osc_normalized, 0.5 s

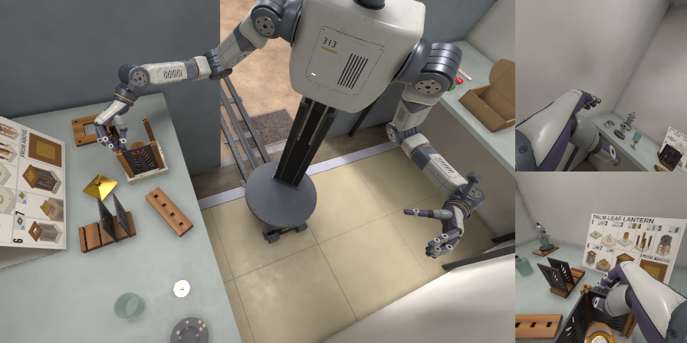R 477 -538 163, 47 41 -78, 77 -63 13, 6, tips 15 35 125, 21 56 126, 5 55 124, -12 52 122, -27 53 109. L 384 360 256, 43 -88 -19, -85 -34 -40, 96, tips 15 12 123, 21 -106 124, 4 -106 125, -13 -107 122, -28 -104 102. Base. Camera 783 -21 855, -52 -10 -85, -38 92 12

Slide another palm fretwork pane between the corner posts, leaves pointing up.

[0.002, -0.001, 0.071, 0.000, 0.000, 0.000, 0.68, -0.001, 0.000, 0.002, 0.000, -0.001, -0.007, -0.006, 0.017, 0.003, 0.000, 0.032, -0.001, 0.000, 0.046, 0.000, 0.000, 0.000, 0.000, 0.000, 0.000, 0.000, -1.00, 0.000, 0.000, 0.000, 0.000, 0.000, 0.000, 0.000, 0.000, 0.000, 0.000, 0.000, 0.000, 0.000, 0.000, 0.000, 0.000, 0.000, 0.000]
